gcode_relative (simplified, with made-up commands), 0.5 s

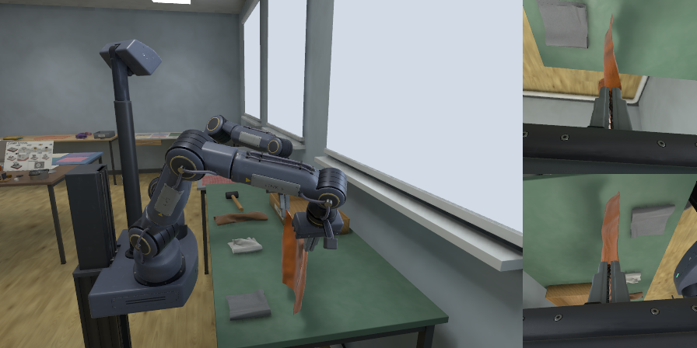R 472 -382 299, 1 51 -86, -100 1 0, 2. L 473 -152 299, 0 -37 -93, 100 0 0, 2. Base. Camera 198 -1098 688, 19 95 -25, 98 -20 0

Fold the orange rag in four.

T1 G91 G1 X-9.6 Y3.6 Z-4.4 A-11.1 B0.0 C0.5 S0.0
T2 G91 G1 X-8.6 Y-2.4 Z-4.9 A8.3 B-0.1 C0.0 S1.8
